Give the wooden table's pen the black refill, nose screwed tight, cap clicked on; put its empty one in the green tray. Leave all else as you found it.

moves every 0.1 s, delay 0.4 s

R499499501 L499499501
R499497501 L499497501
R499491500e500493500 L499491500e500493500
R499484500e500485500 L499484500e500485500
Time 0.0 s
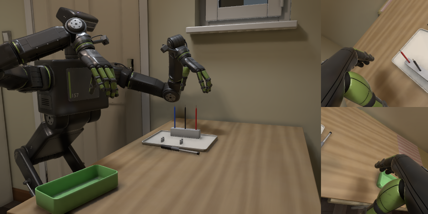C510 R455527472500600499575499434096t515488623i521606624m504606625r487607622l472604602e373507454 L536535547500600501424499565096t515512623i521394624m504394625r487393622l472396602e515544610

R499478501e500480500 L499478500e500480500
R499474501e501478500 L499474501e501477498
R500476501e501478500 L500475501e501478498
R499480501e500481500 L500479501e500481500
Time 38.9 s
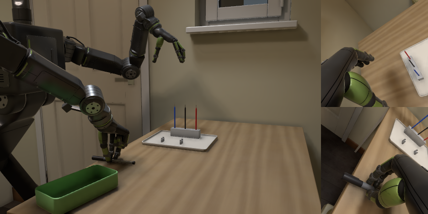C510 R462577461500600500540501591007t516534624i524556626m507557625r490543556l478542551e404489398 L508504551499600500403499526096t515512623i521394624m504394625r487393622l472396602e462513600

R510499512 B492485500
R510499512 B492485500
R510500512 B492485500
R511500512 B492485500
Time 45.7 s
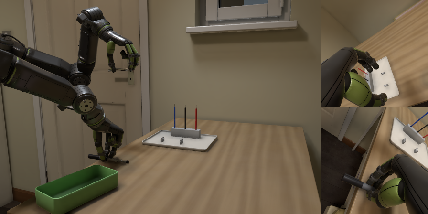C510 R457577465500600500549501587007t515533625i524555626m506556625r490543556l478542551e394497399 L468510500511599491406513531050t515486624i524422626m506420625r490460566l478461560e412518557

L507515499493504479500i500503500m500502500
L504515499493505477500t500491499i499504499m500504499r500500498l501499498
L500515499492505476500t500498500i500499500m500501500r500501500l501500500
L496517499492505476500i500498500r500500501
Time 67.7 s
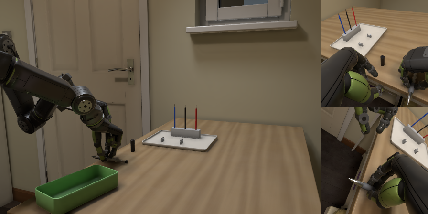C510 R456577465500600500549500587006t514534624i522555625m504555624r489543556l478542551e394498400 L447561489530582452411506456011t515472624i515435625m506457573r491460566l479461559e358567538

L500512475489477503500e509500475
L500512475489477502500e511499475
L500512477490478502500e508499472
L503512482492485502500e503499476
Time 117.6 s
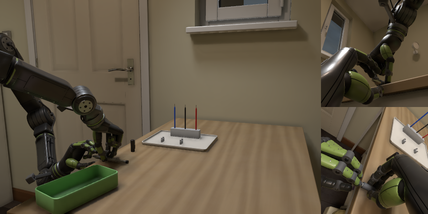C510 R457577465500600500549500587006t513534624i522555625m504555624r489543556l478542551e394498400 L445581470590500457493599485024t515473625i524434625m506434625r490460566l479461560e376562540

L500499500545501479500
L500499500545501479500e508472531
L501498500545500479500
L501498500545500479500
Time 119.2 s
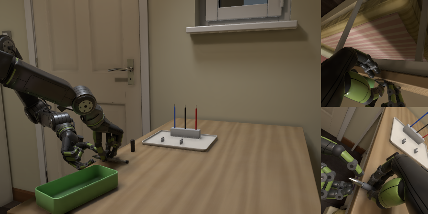C510 R457577465500600500549500587006t513534624i522555625m504555624r489543556l478542551e394498400 L445581470590499456525418551024t515473625i524434625m506434625r490460566l479461560e361559559

L501499496545499479500t500497500i500501500e508505476
L501500496545500478500t501493498i499503499m500502499r500499499l500500498e508503478
L500500496545500479500t500498500i500501500m500501500r500500501l500500499
L500500496545500479500t500495499i500502500m500502500r500500499
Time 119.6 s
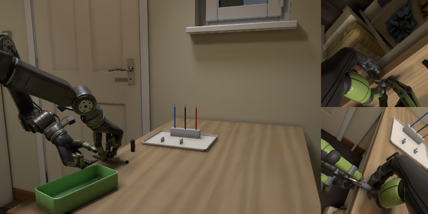C510 R457577465500600500549500587006t513534624i522555625m504555624r489543556l478542551e394498400 L446581470590501456494401485024t515473625i524434625m506434625r490460566l479461560e361564546

L500500497538500482500t500495499i500502500m500502500r500500497l500500498
L501499498520500490500t500501500i500501500m500501500r500500501l500500501
L501499499506500497500m500501500r500500502
Lr500500502
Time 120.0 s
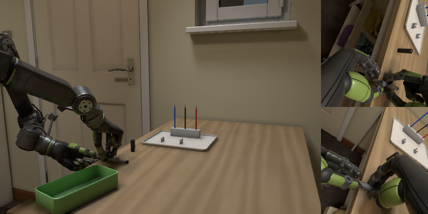C510 R457577465500600500549500587006t513534624i522555625m504555624r489543556l478542551e394498400 L446581470590501457466439428018t515468624i523436625m506435625r490460565l479461559e365566537

hold
Lt500497500i500504500m500504500
hold
L499500500500499500500t500496500i500505500m500504500
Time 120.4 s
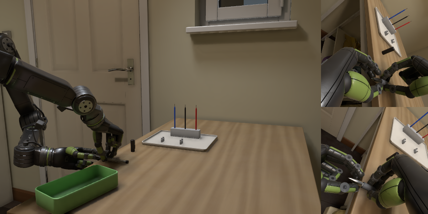C510 R457577465500600500549500587006t513534624i522555625m504555624r489543556l478542551e394498400 L447580469590500457458475413016t515468624i524437625m506436625r490460566l479461559e368565534

Lt500497500i500505500m500504500
Lt500497500i500505500m500504500
Lt500497500i500505500m500504500
Lt500497500i500505500m500505500
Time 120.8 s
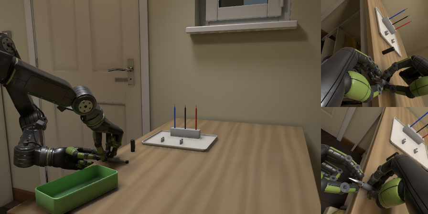C510 R457577465500600500549500587006t513534624i522555625m504555624r489543556l478542551e394498400 L446581469590500457458475413012t515466624i524440625m506440625r490460566l479461560e368565534

Lt500501500i500501500m500501500
Lt500496499i499502499m500501499r500500499l500500499
Lt501493498i499502498m500502498r500500497l501500497
hold
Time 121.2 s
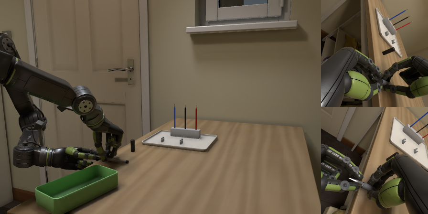C510 R457577465500600500549500587006t513534624i522555625m504555624r489543556l478542551e394498400 L446581469591500458459475412004t515464624i524445626m506444625r490460566l479461560e368565534

Li499504499m500504499r500500497l501499497
Lt500494498r500500497l500500498
Lr500500497l500500498
L501500500493500503500r500500497l500500498
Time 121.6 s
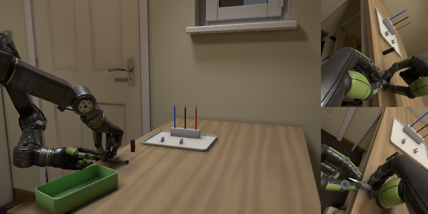C510 R457577465500600500549500587006t513534624i522555625m504555624r489543556l478542551e394498400 L446581469591500458459475412003t516462624i524446625m506444625r490460564l479461557e368565534

L501500500477500511500
L500500500463500517500
L501500501458500519500t500495499m500502499r500499499l500499499
L501500501458501519500t501494498
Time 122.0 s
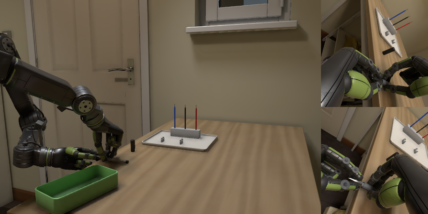C510 R457577465500600500549500587006t513534624i522555625m504555624r489543556l478542551e394498400 L446581469591500458460470413002t515462624i524446626m506445625r490460560l479461555e368566534

L501500500458501519500r500499499l500499499
L501500500458501519500i500502499r499499499l500499499
L500500500459501519500m499503498
L500500500459501519500e494495522
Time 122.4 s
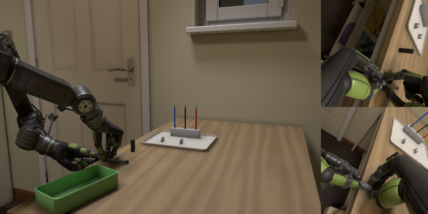C510 R457577465500600500549500587006t513534624i522555625m504555624r489543556l478542551e394498400 L446581469591500458476418448002t515463624i524447625m507445625r490459559l479460553e363566539

L501501500458501519500
L500500500464501516500
L500500500481500509500
hold
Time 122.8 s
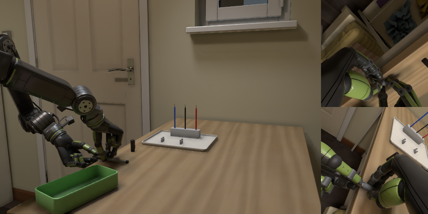C510 R457577465500600500549500587006t513534624i522555625m504555624r489543556l478542551e394498400 L446580469591500458500400501002t515463624i524447625m506445625r490459558l478459552e361564545

Lt501495499r500499499
Lt501497499i499501499m500502499r500499500
Lt501496499r500500501l501501501
Li499501500
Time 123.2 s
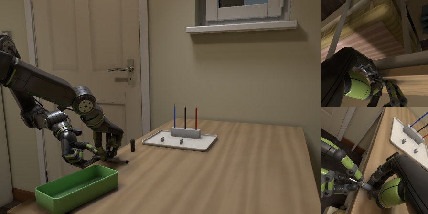C510 R457577465500600500549500587006t513534624i522555625m504555624r489543556l478542551e394498400 L446580470591500458519411541001t515462624i524447625m506445625r490458558l478459552e360562554

hold
L500501499
hold
hold
L500500498482501508500
